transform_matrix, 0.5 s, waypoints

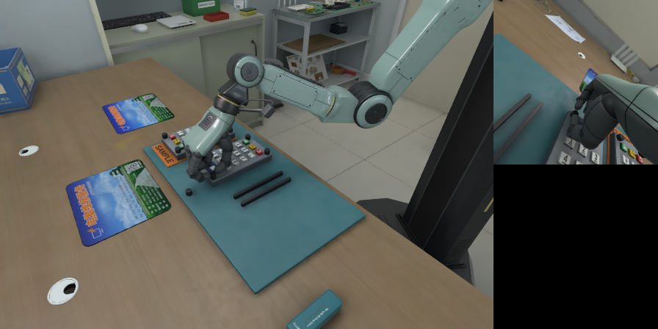R 701 130 39, 0 -1 -100, 85 53 -1, 5, tips 22 39 129, 24 73 131, 8 52 89, -13 49 79. Base. Camera 656 705 522, -6 -78 -62, -100 9 -2
matrix: -0.534 0.845 0.000 0.701 0.845 0.534 -0.011 0.130 -0.010 -0.006 -1.000 0.039; gripper: 0.005; thumb: 0.022 0.039 0.129; index: 0.024 0.073 0.131; middle: 0.008 0.052 0.089; ring: -0.013 0.049 0.079
base: 0.000 0.000 0.000

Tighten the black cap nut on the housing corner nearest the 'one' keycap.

matrix: -0.957 0.289 -0.003 0.702 0.289 0.957 -0.002 0.132 0.002 -0.003 -1.000 0.039; middle: 0.007 0.052 0.089; ring: -0.013 0.048 0.079
